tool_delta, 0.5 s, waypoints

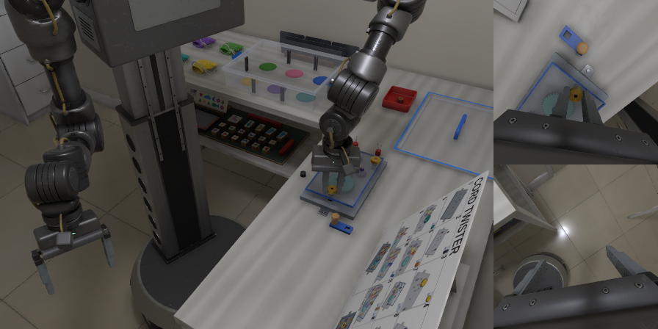R -362 694 503, 4 97 -26, -80 -13 -58, 110. L 186 736 773, 0 100 0, -99 0 11, 23. Base. Camera 789, -3 64 77, 100 4 0

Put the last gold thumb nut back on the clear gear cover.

R500500500500500500500 L500500501500500641477 B500500499
